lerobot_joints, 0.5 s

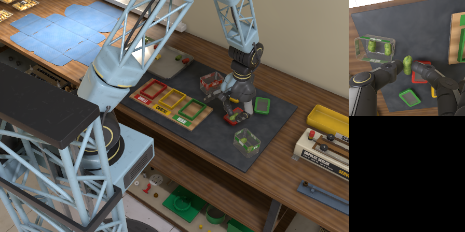R joints 39 31 16 124 -16 27 -83, 537 -221 124, 0 2 -100, 31 95 2, 13, tips 0 -19 176, 30 116 164, 0 18 178, -30 117 164. Torso joints 488. Base. Camera -445 -563 1119, 61 37 -70, 52 -86 0
{"j1.pos": 38.7, "j2.pos": 31.0, "j3.pos": 15.6, "j4.pos": 124.2, "j5.pos": -15.5, "j6.pos": 26.8, "j7.pos": -83.1, "grip.pos": 9, "thumb_x.pos": 0.0, "thumb_y.pos": -18.7, "thumb_z.pos": 175.5, "index_x.pos": 30.3, "index_y.pos": 116.2, "index_z.pos": 164.0, "middle_x.pos": 0.0, "middle_y.pos": 18.1, "middle_z.pos": 177.8, "ring_x.pos": -30.3, "ring_y.pos": 116.8, "ring_z.pos": 163.8, "t1.pos": 487.9, "forward.pos": 0.0, "left.pos": 0.0, "turn_left.pos": 0.0}

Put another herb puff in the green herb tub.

{"j1.pos": 44.7, "j2.pos": 33.9, "j3.pos": 13.1, "j4.pos": 123.3, "j5.pos": -15.1, "j6.pos": 24.6, "j7.pos": -85.0, "grip.pos": 0, "thumb_x.pos": 0.0, "thumb_y.pos": -16.9, "thumb_z.pos": 174.9, "index_x.pos": 30.3, "index_y.pos": 116.1, "index_z.pos": 164.1, "middle_x.pos": 0.0, "middle_y.pos": 15.2, "middle_z.pos": 176.9, "ring_x.pos": -30.3, "ring_y.pos": 119.9, "ring_z.pos": 161.2, "t1.pos": 488.0, "forward.pos": 0.2, "left.pos": 0.0, "turn_left.pos": 0.0}
